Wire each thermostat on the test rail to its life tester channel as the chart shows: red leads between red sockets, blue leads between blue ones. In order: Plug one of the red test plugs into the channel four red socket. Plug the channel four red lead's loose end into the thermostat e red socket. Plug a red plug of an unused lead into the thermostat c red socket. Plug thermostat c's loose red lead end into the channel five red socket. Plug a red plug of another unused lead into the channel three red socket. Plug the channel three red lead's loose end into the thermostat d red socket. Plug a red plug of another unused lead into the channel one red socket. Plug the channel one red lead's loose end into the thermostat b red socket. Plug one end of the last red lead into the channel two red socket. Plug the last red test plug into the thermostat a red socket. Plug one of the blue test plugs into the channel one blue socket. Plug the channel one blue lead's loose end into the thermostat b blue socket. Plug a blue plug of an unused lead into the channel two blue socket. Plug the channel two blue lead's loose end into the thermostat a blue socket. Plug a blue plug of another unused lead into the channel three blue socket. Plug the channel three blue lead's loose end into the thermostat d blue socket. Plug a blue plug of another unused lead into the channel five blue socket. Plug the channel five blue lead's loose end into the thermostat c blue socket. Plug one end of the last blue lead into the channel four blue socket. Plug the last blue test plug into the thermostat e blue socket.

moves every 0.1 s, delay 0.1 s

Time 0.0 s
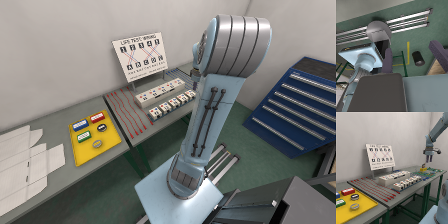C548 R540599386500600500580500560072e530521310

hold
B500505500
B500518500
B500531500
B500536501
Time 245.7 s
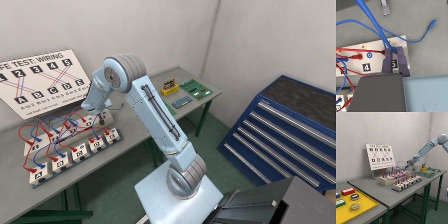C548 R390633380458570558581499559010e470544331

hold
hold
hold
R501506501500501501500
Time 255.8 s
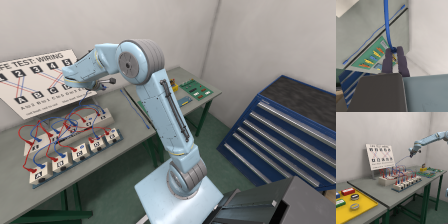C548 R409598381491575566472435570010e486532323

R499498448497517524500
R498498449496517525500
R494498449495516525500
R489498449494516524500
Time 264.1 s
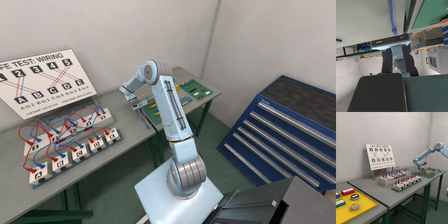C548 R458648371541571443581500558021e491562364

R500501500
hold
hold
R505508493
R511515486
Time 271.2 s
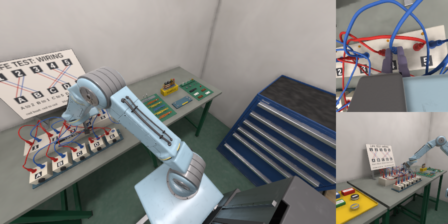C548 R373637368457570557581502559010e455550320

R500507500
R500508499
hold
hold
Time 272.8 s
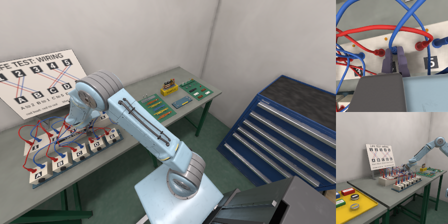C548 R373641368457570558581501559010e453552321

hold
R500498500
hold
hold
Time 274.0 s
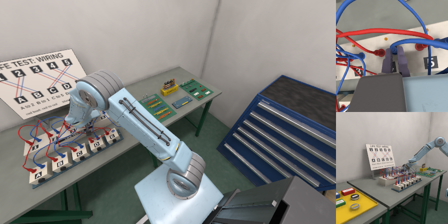C548 R373641367458570557581501559010e453552321

hold
hold
hold
R500498500500500501510
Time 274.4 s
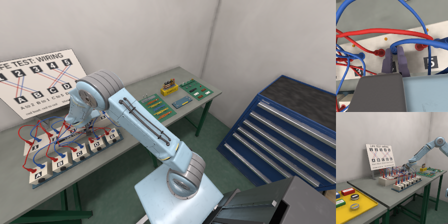C548 R373641367458570557581501559010e453552321

hold
hold
hold
R501497498
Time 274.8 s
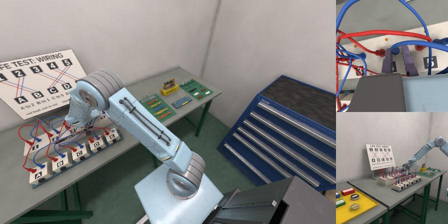C548 R373641368457570557581502559021e454552321

R503489493
R504478490
R505468491
R505458493
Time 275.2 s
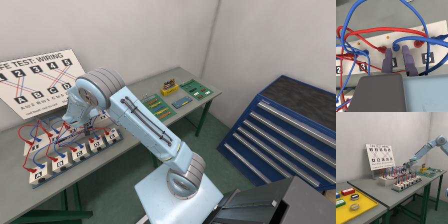C548 R374634365457570557581502559021e459546318

R503449496e524479497
R503446498501499498500e525481499
R505446501502497496500
R512453504505494493500
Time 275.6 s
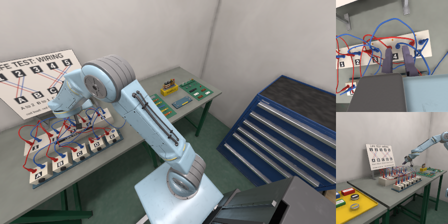C548 R376612363458570557580500560021e469537316

R524464509508489488500
R532477512510485484500
R536486514512483481500
R535494513512482480500
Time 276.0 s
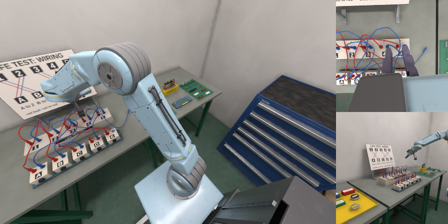C548 R387597367461571559566477571021e481531315

R533499512512482480500
R532500512512481479500
R529500510511482479500
R529500510510482479500
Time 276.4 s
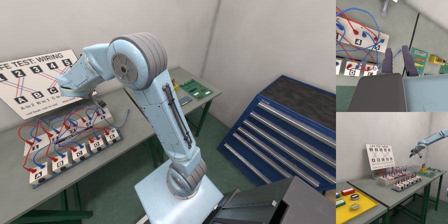C548 R402596372466571562532447578021e489527313

R528500510510481479500
R527501510510482479500
R526502510509482478500
R527505510509482478500
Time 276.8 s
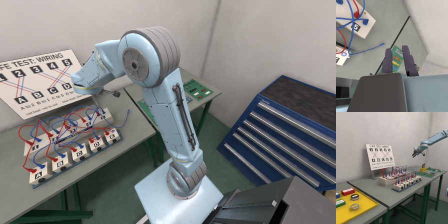C548 R414597377472571564491432572021e495525312

R526508509509482478500
R523512508508481478500
R520517508507481478500
R515522506507482478500
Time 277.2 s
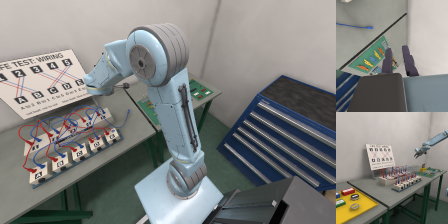C548 R425601381478572566449434555021e497524312

R509527503507482477500
R504530501506482477500
R502532500506482478500e485509516
R501533500506482478500
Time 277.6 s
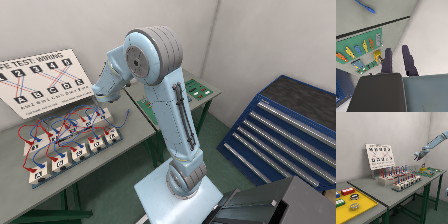C548 R428613382484572568417453530021e492527317

R501536500505482477500
R500539500504483478500
R500543501504484480500
R500541505503487484500
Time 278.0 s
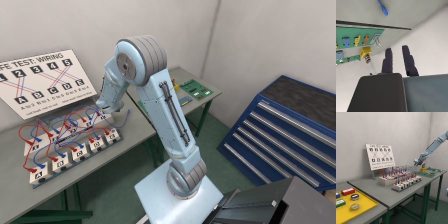C548 R429630382490571570401484502021e482534324

R499540509502490488500
R499532512501495494500
R499525512
R499515509
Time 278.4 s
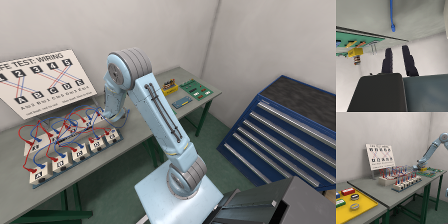C548 R428646386492570571401499490021e473543332

R499507504500500500500
R500501501
hold
hold
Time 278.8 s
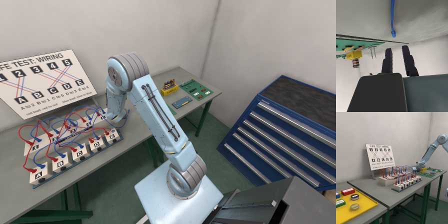C548 R428649388492570571401499490021e472544334

R499507509500501500500
R498514518500503500500
R498518523500504500500
R499518521500503500500
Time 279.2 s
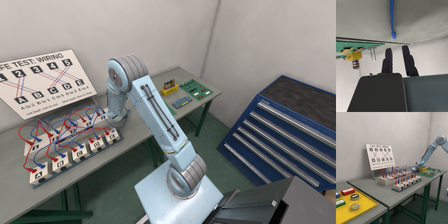C548 R428653393494570571400499493021e469549338

R499517517
R500515514
R500511509
R499508505e500508508
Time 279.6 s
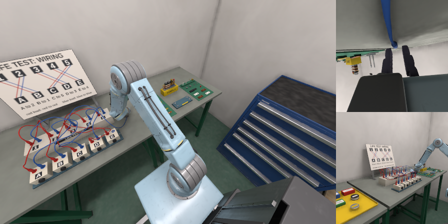C548 R427660401496570571400499495021e467555343

R499504502
hold
hold
R501501500500500500479
hold
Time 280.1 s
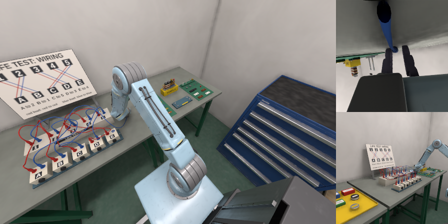C548 R427661401495570571400499494021e468556345

hold
hold
hold
hold
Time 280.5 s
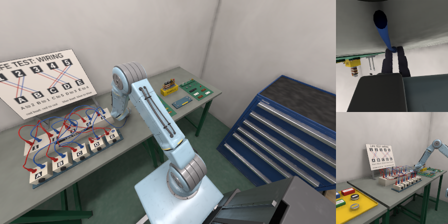C548 R427661401495570571400499494011e468556345

hold
hold
hold
R500489495
R501475489
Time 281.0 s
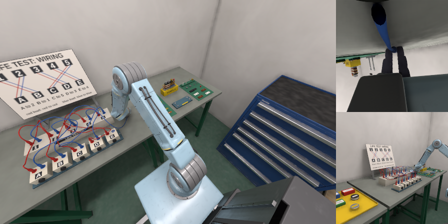C548 R427658400495570571400499494010e468555343

R500461488
R500453490
R500445493
R499439495
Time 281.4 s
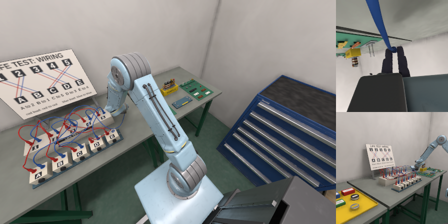C548 R427639396495570571400499494010e476542333

R499439497
R500439498499501501500e528477480
R499445496499504505500
R498454493499508509500
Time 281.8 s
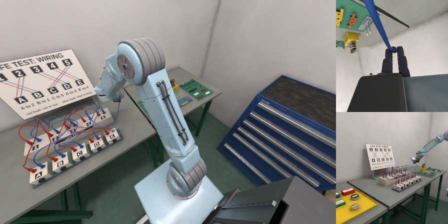C548 R427613394495571570400495497010e487531323

R496463487498512515500
R495468482498515520500
R494478477497517522500
R492487473496518523500
